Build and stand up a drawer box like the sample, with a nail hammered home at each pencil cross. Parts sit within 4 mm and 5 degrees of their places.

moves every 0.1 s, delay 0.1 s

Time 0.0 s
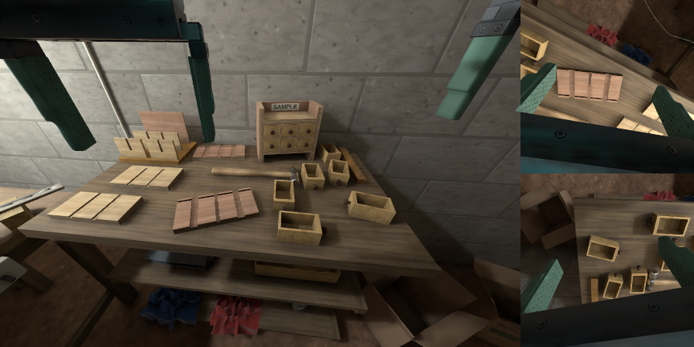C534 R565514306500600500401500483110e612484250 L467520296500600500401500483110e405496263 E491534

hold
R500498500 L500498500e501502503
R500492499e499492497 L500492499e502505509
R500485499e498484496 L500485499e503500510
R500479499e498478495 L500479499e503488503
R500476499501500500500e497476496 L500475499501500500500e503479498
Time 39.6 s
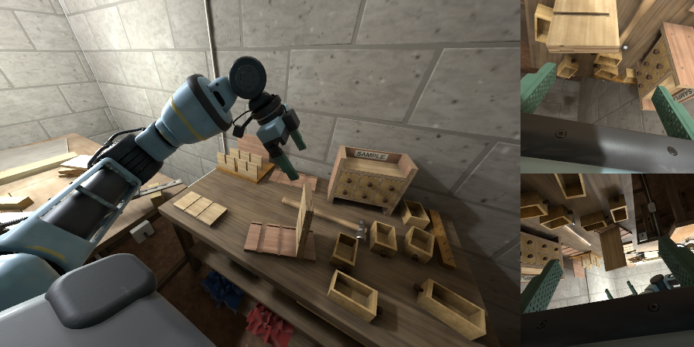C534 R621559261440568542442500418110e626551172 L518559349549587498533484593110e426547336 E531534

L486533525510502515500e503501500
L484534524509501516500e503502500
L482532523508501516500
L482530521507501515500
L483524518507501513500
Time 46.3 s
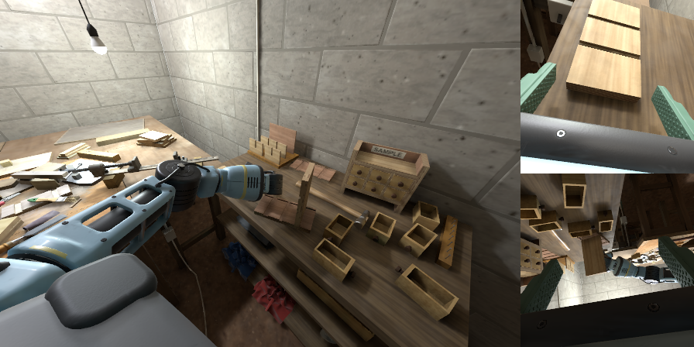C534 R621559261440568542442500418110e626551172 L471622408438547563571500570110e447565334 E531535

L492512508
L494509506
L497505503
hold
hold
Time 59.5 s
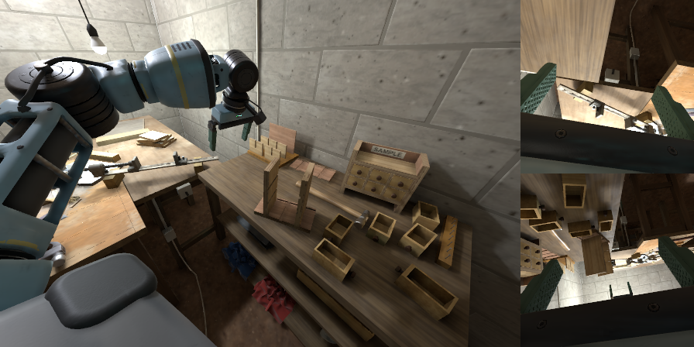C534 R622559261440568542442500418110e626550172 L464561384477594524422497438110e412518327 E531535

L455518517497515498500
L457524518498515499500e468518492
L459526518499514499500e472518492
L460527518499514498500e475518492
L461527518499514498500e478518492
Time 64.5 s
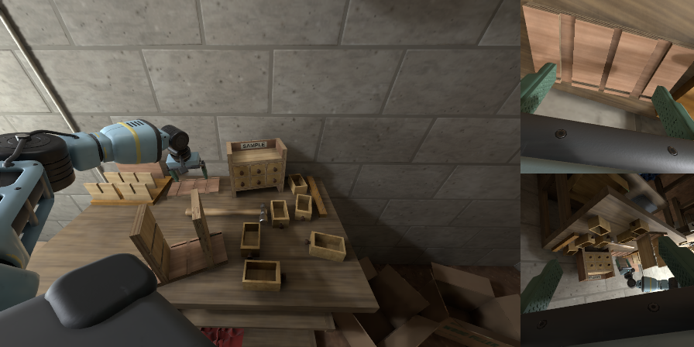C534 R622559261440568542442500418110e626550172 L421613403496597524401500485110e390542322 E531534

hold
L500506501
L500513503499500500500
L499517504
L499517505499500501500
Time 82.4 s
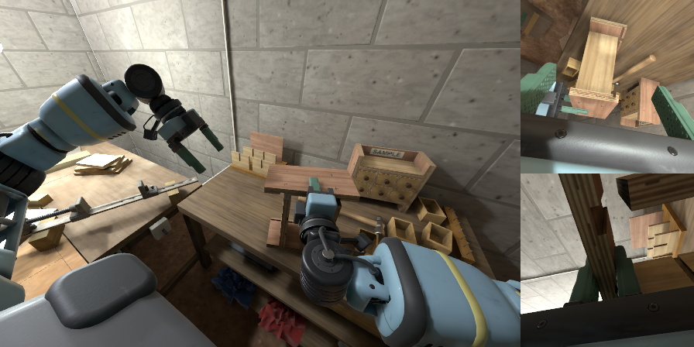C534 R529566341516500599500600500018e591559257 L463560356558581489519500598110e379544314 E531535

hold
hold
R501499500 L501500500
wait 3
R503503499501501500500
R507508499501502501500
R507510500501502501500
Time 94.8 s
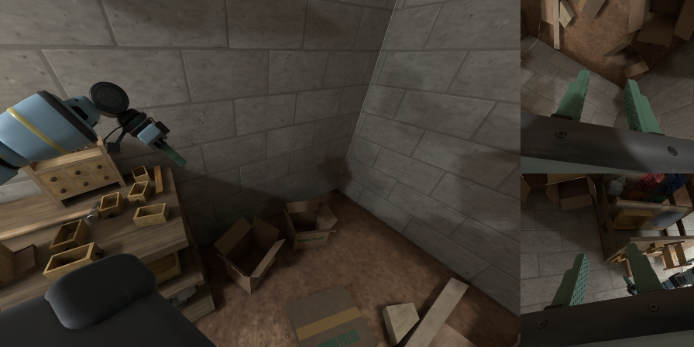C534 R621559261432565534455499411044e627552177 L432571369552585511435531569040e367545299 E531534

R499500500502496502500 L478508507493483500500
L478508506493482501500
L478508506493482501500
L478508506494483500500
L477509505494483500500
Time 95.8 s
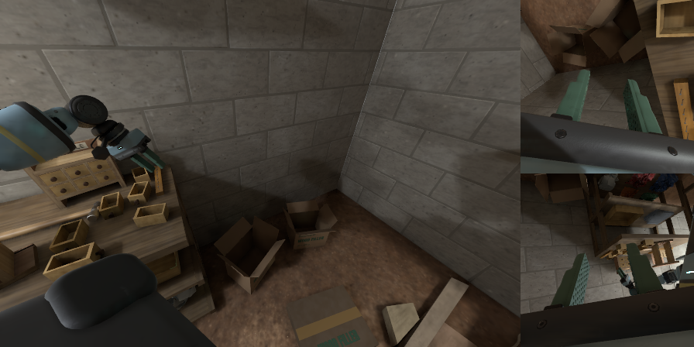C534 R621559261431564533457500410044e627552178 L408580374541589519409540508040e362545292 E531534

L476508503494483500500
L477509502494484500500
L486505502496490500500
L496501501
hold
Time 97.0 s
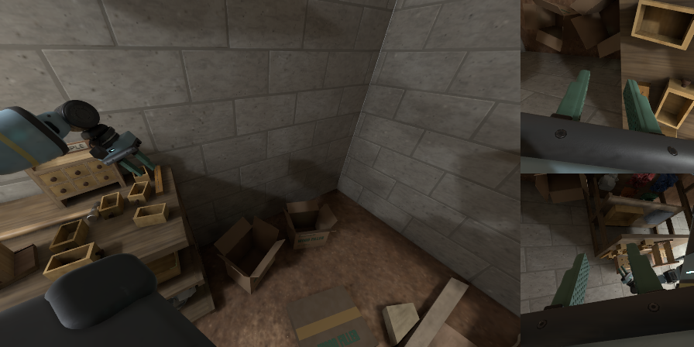C534 R621559260431564533457500410044e627552178 L399583375536591521410540484040e361545290 E531535

hold
L490504501497493500500
L480508501495486500500
L476509501494482500500
L476509501494482500500
L476509501494482500500
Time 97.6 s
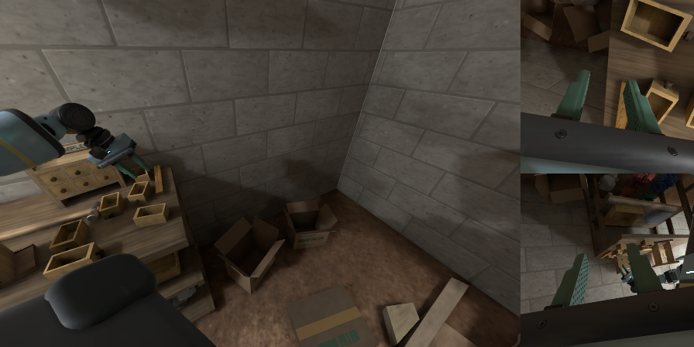C534 R621559260431564533457500410044e627552178 L391586376532592521415538463040e361545289 E531535

L476509501494483500500
L476509500494482500500
L476508500494482501500
L476508500494482501500
L476509499494483500500
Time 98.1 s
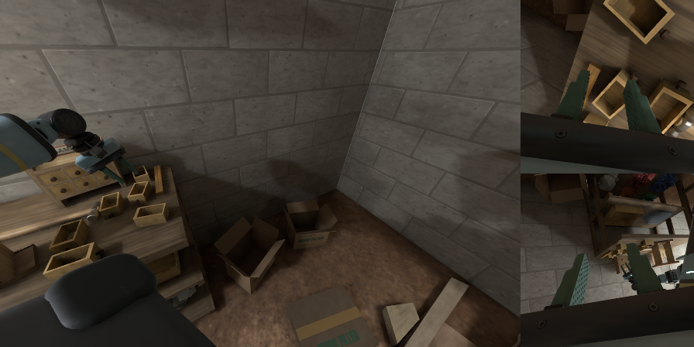C534 R621559260431564533457500410044e627552178 L378591376524595520432532434040e360544288 E531535

L477509498494483500500
L477508498494482501500
L477508498495482501500e500502502
L476508498495482501500e500505500
L476509497495482501500e501501503
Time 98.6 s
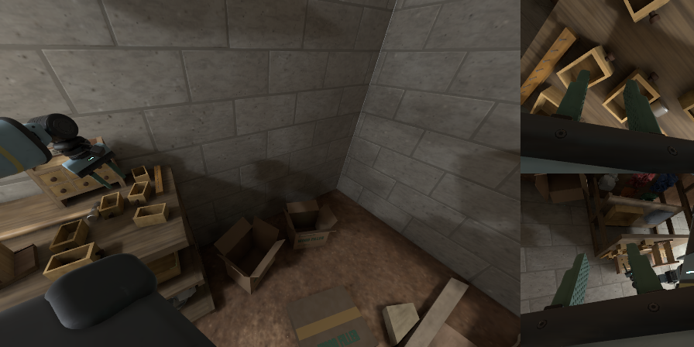C534 R621559260431564533457500410044e627552178 L365595374517597517458523412040e360545288 E531535

Re500497499 L477509497494482501500e502500504
R500500500 L477509496494482501500
L477507497495483501500
L477508496495482501500
L478508495495482501500
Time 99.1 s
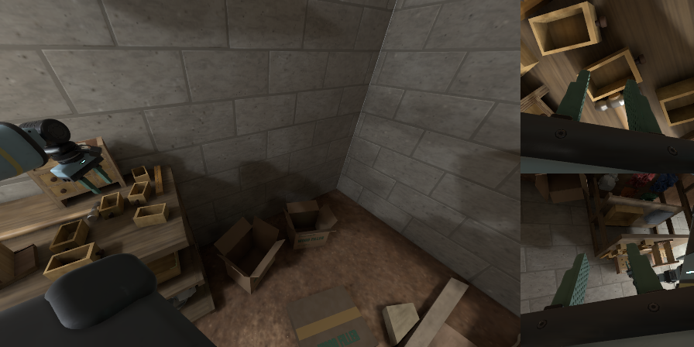C534 R621559260431564533457500410044e627552178 L353600372511599512490513401040e362545291 E531534

L477508494495482502500
L477507494495482502500
L477507494495482502500
L478508495495482502500
L479508495496483502500
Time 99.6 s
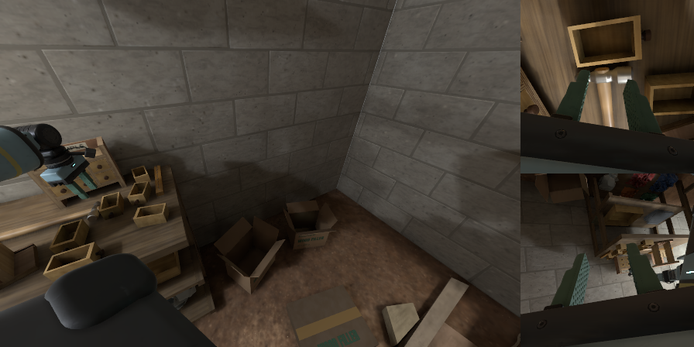C534 R621559260431564533457500410044e627552178 L340604369504600505524504403040e364546294 E531535

L479508494496483502500
L482512495496486501500
L486516497497489501500
L493519499498494501500
L497519499
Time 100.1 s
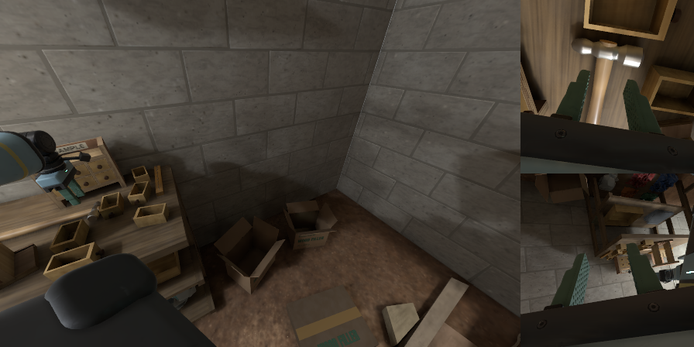C534 R621559260431564533457500410044e627552178 L331610367501600499548499412040e367548300 E531535

L500512500
hold
hold
hold
L499507500
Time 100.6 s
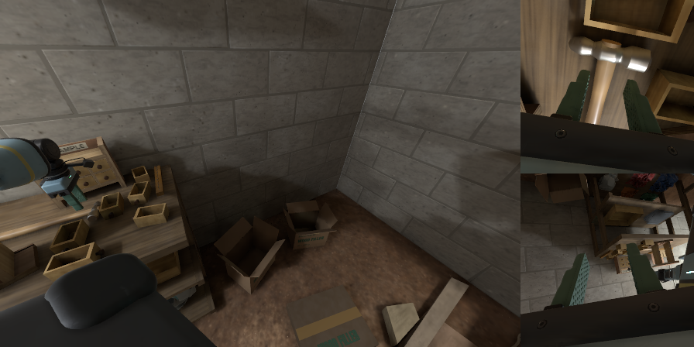C534 R621559260431564533457500410044e627552178 L331615367501600499548499412040e368549300 E531535

L498515500
L498520499501500501500
L498521499
L497517499
L498512501
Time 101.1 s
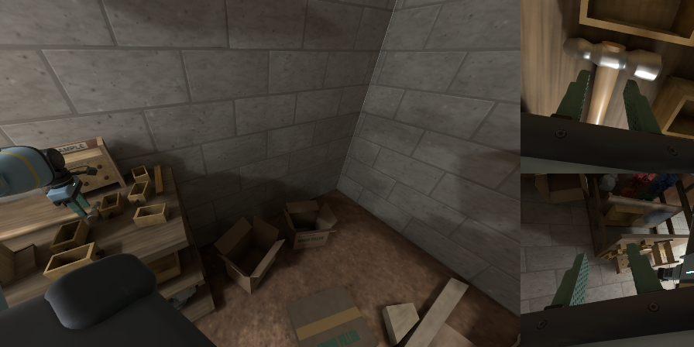C534 R621559260431564533457500410044e627552178 L330624366500600500548500412040e369552302 E531534

L499506500
hold
hold
L500500500
hold
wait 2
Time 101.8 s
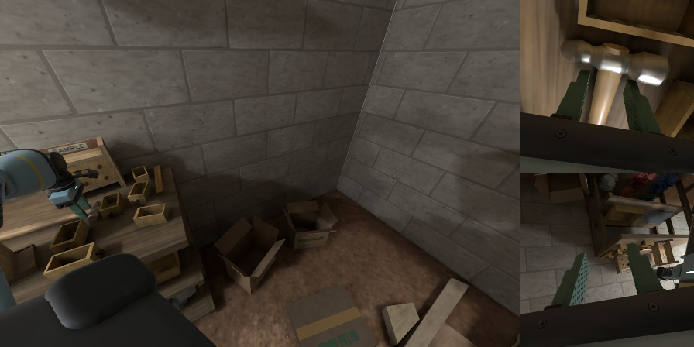C534 R621559260431564533457500410044e627552178 L329625366500600500548500412040e369552303 E531535

L501501501
hold
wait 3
L500501500
L500503500
L500505500
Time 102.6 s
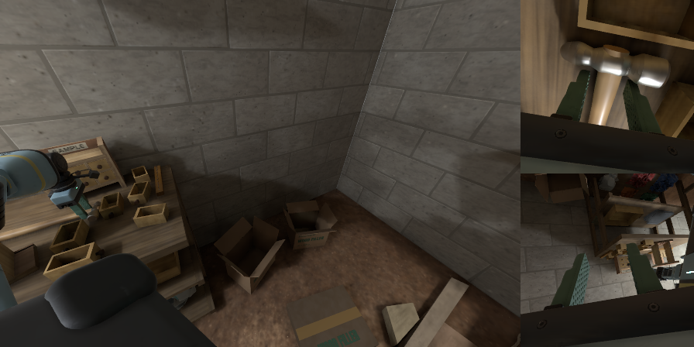C534 R621559260431564533457500410044e627552178 L330626366500600500548500412040e370553303 E531534

L500505500
L500505500
L500504500
L500500500
hold
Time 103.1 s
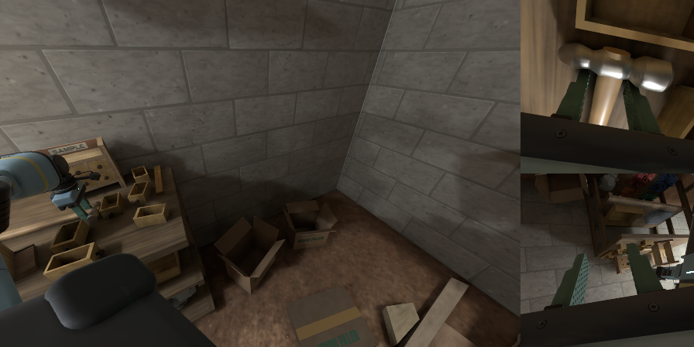C534 R621559260431564533457500410044e627552178 L330628366500600500548500412040e370553304 E531534

hold
hold
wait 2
L501500500500500500460
hold
hold
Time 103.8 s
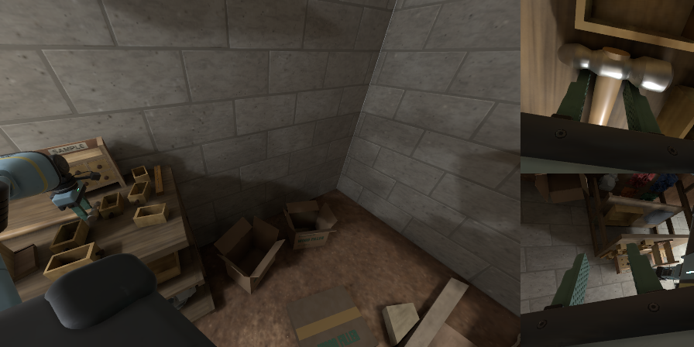C534 R621559260431564533457500410044e627552178 L330628366500600500548500412025e370553304 E531535

hold
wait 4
L499500500
L498500499
hold
hold
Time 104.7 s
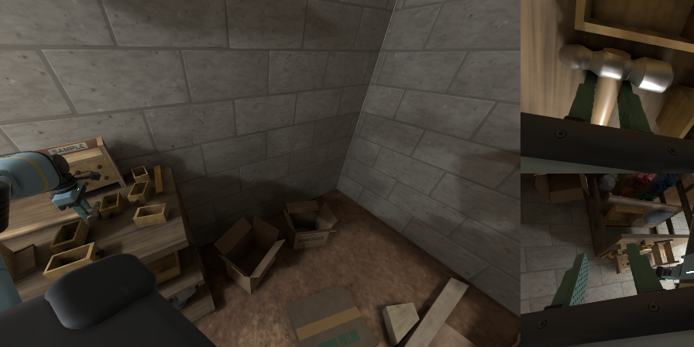C534 R621559260431564533457500410044e627551178 L330627366500600500548500412025e370553304 E531535

L499500500
L499499500
L499491500
L500480500
L502466500501502500500
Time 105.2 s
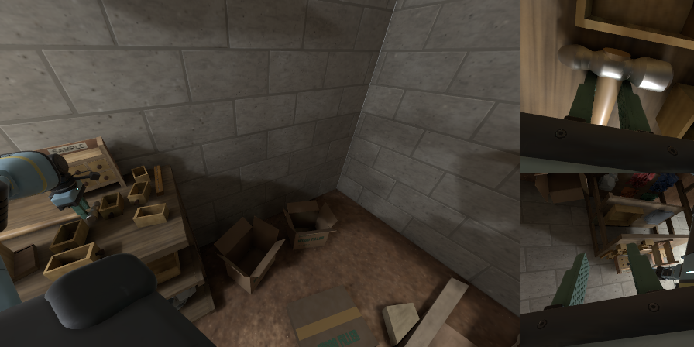C534 R621559260431564533457500410044e627551177 L329625366500600500548500412025e369551302 E531535

L505455499501505501500
L508449499502511501500
L512449499503515501500
L514450499504517501500
L515451500504518501500
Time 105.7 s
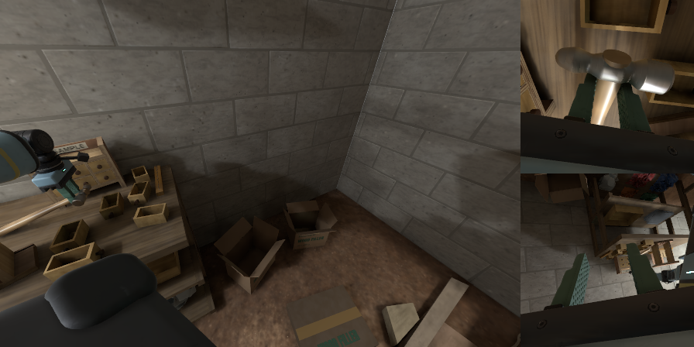C534 R621559260431564533457500410044e627551177 L334601366499600504532504405025e362544291 E531534

L515452500504518501500
L516452500504519502500
L515451499504518502500
L515451499504518502500
L515452499504518501500e503501507
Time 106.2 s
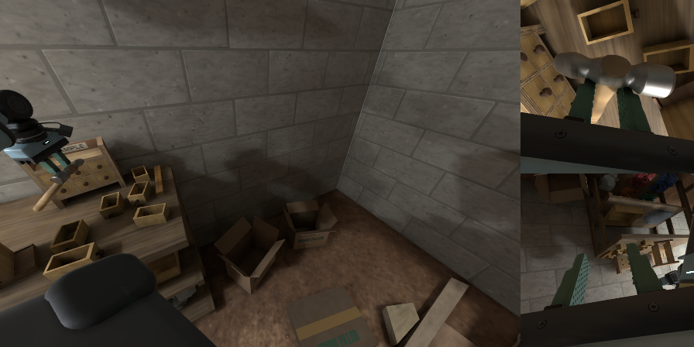C534 R621559260431564533457500410044e627552178 L342575366499599511498511401025e361541288 E531535

L517453502505520501500
L519457503506521501500
L522464502506522502500
L527476501507522502500
L531492499506520501500
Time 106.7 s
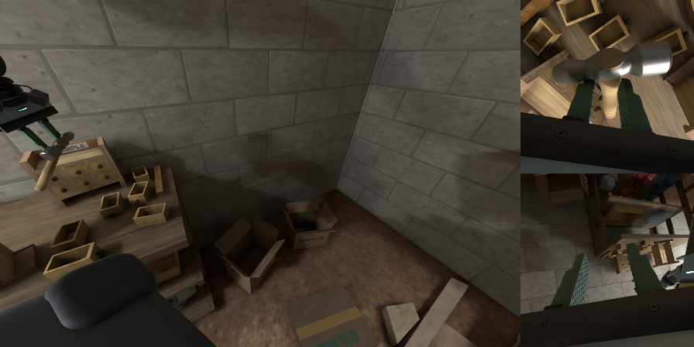C534 R621559260431564533457500410044e627551177 L351553366501598517465517408006e363541292 E531535

L527501498504516501500
L515502499502509500500
hold
hold
L500500500500500500500
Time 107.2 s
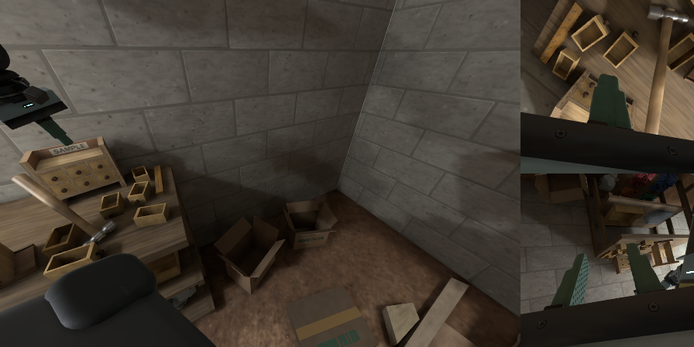C534 R621559260431564533457500410044e627552178 L360553365504598522448521417000e361541289 E531535

hold
hold
hold
hold
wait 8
L502509497501502503540
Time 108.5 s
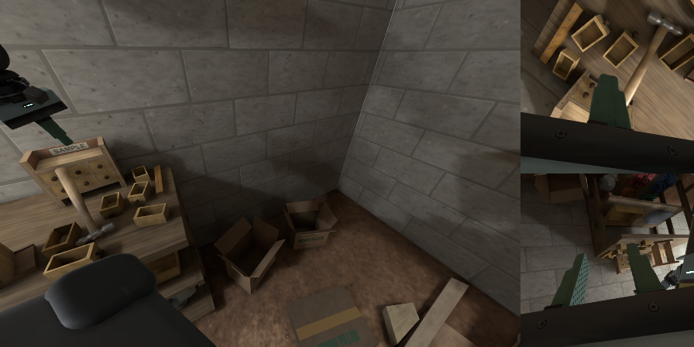C534 R621559260431564533457500410044e627552178 L360553365504598522448521417000e361541289 E531535

L505519494502504506540
L508529491503505508540
L511536489504507510537
L512541487505509512500
L513543486505509512500e492500468
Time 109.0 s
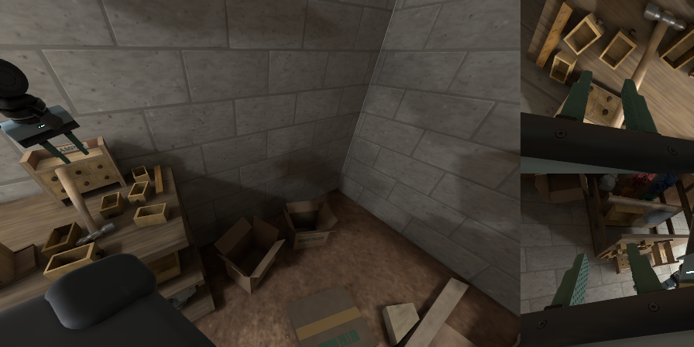C534 R621559260431564533457500410044e627552178 L364567361492596527438516423049e355539273 E531534

L513544486505509512500e494501472
L512545486505509512500e496498476
L508543483504506512500e497497479
L502541478503503511500e498497480
L492535472502497509500e498496476
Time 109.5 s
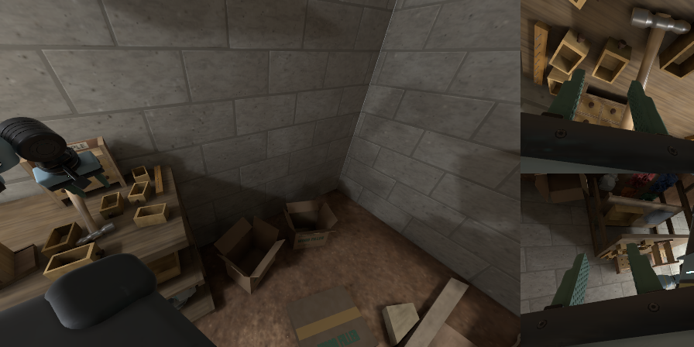C534 R621559260431564533457500410044e627552178 L370591352475589537425506434050e353539260 E531534

L483530469501492506500e499496477
L481527478500492503500e499498484
L483526490500495502500e500501495
L487523499500497501500
L492517504
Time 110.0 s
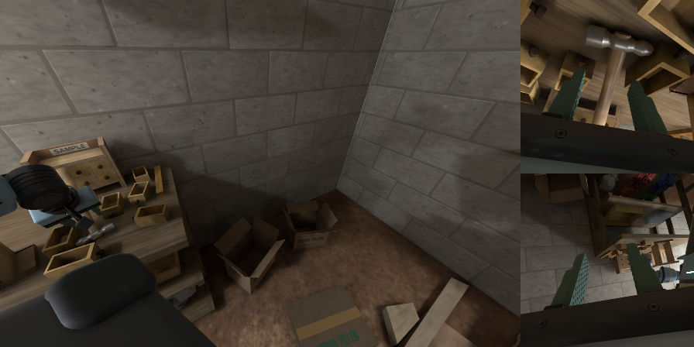C534 R621559260431564533457500410044e627552178 L361606341463586536431501427050e353538254 E531534

L496509504
hold
hold
hold
L495509502
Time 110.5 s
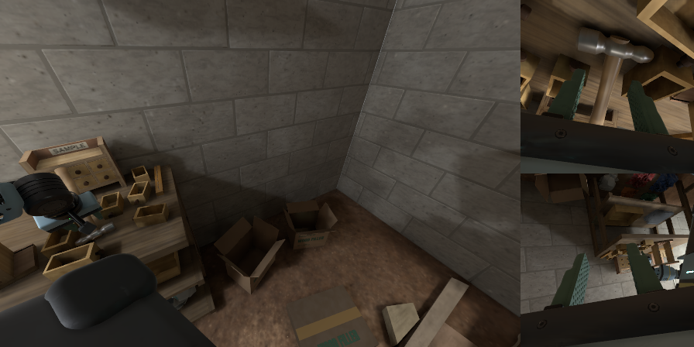C534 R621558260431564533457500410044e627551178 L360609342463586535432501427050e353538255 E531534

L490518505
L488524508499501500500
L488524509
L491520507
L494515505
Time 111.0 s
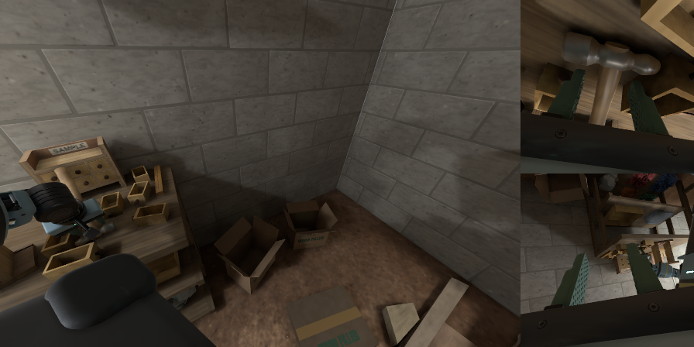C534 R621558260431564533457500410044e627551177 L354621346464586535431500427050e353540261 E531535

L497508503
Le499504499
hold
hold
L500500500500500500460
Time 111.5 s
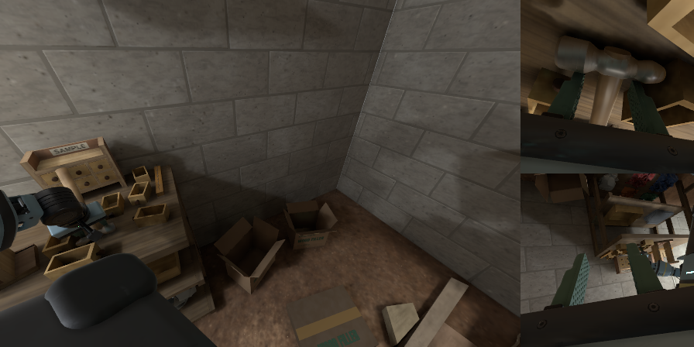C534 R621559261431564533457500410044e627552178 L354623347464586535431500427050e353542262 E531534

L500500500500500500460
L500500500500500500460
L500500500500500500465
hold
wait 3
L502489499
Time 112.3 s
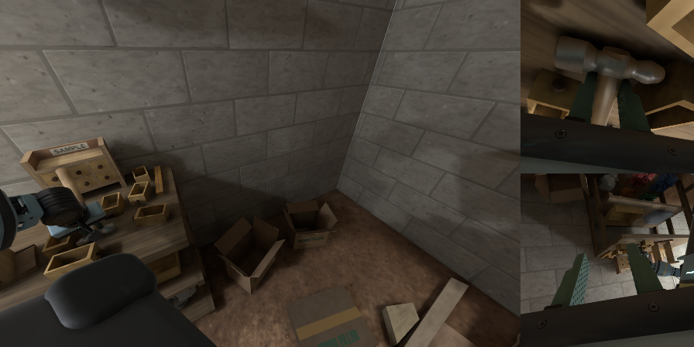C534 R621559261431564533457500410044e627552178 L354623347464586535431500427025e353542262 E531535

L503478497
L504466495
L505458494
L504457495e500494484
L503462497
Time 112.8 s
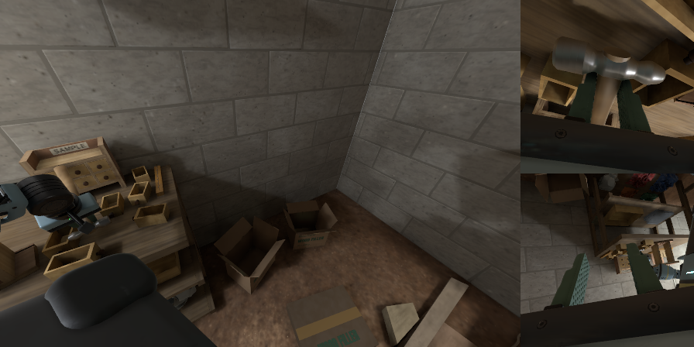C534 R621559261431564533457500410044e627552178 L356609344464587534431500427025e353538255 E531534

L503470498
L502477498
L501487499
hold
hold
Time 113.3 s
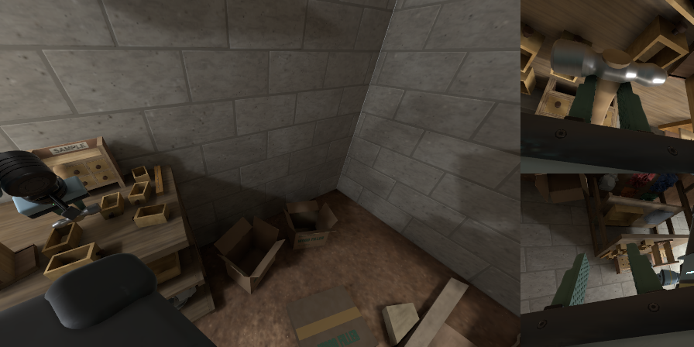C534 R621559260431564533457500410044e627552178 L357597343464587534431500427025e353536252 E531535

hold
L505496495
L511494490
L514492486
L515492485e501501490
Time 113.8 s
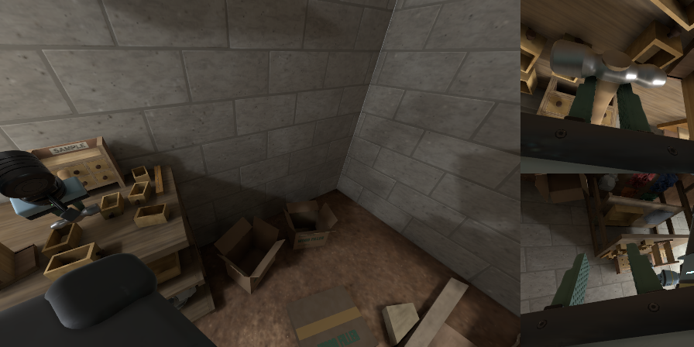C534 R621559260431564533457500410044e627552178 L361595339464586535431500427025e354535249 E531535

L513493487
L510495491
L505497495
L502498498
hold
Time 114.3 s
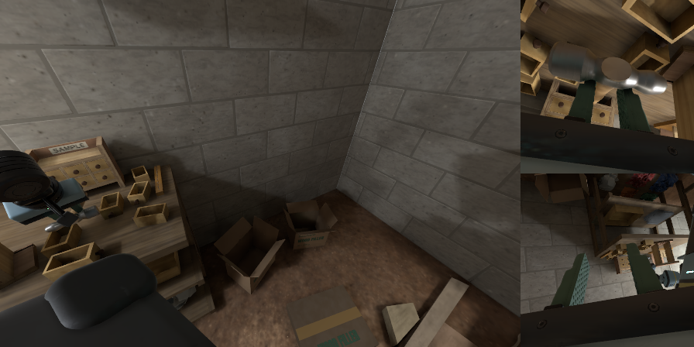C534 R621558260431564533457500410044e627551177 L365593335464587535431500427025e354535247 E531535

hold
L497498503501496500500
L494497507501493500500
L491496511500490500500
L490496512500488499500
L489496513500487499500
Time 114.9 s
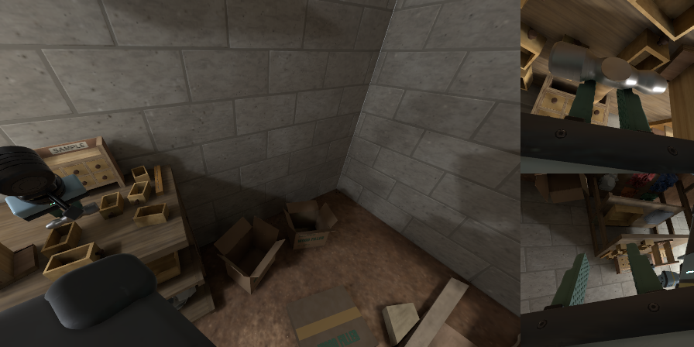C534 R621558260431564533457500410044e627551177 L362592339460587530441500420025e354535253 E531534

L489495513500488500500
L489495512500488500500
L489495512500487499500
L489495513500487499500
L489496512500488500500
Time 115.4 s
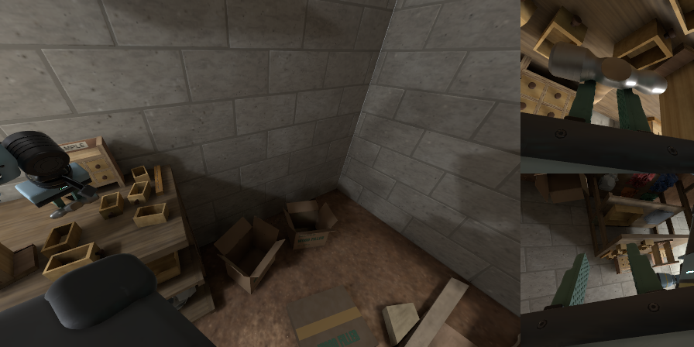C534 R621558260431564533457500410044e627551177 L356590345456588519462501408025e354536264 E531535

L489496512500488500500e502507518
L489497511500487500500
L489497511501487500500
L489498511501488500500
L488498511500488500500
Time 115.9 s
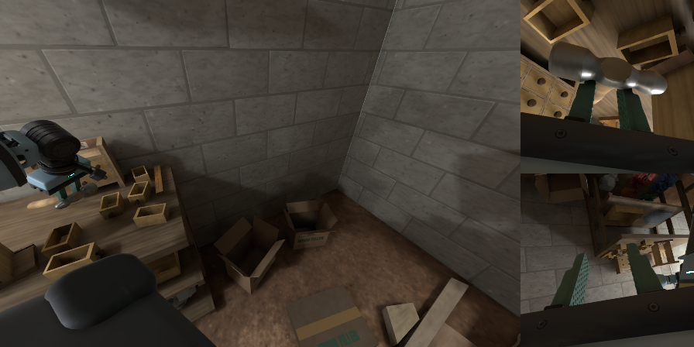C534 R621559260431564533457500410044e627551177 L350590352453588508485501401025e356539274 E531535

L488498510500487500500
L488499510500487500500
L488499510500488500500
L488499510500488501500
L487499510501487501500
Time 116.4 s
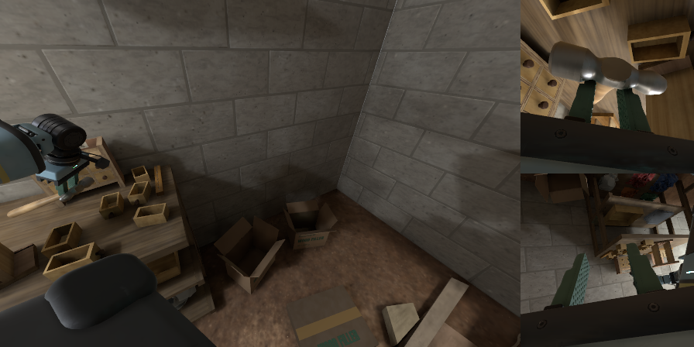C534 R621559260431564533457500410044e627551177 L343590357454588496509500400025e359541284 E531535

L487499510501487500500
L488499510501488500500
L488499510500488501500
L488499510500488501500
L487502510500487500500
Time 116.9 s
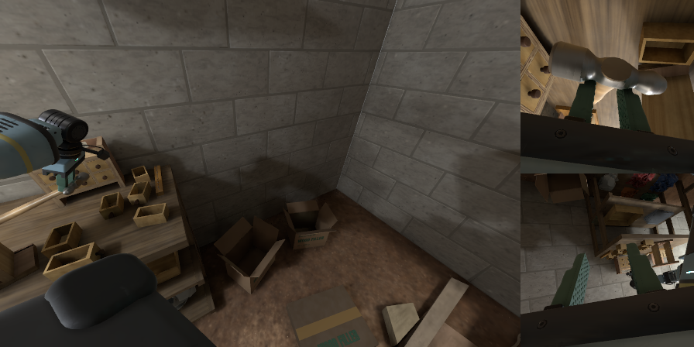C534 R621559260431564533457500410044e627552177 L336590363455588485533501406025e364545295 E531534

L487506509501488499500
L489514507502491498500
L491521504503495496500
L494524501504498493500
L498523500505499490500
